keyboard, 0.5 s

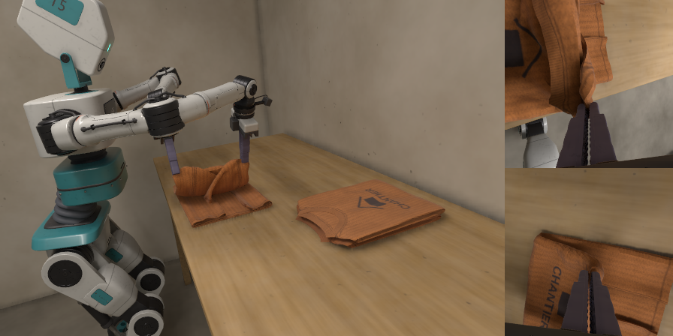R -63 341 1113, -11 95 30, 34 32 -88, 4. L -288 341 1043, 17 87 -47, 30 -50 -81, 4. Base. Camera 1284, -3 32 95, 99 10 0

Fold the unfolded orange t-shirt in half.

R> d23 f43 s37 i1 x3 L> d22 f43 s36 k2 l1 x4
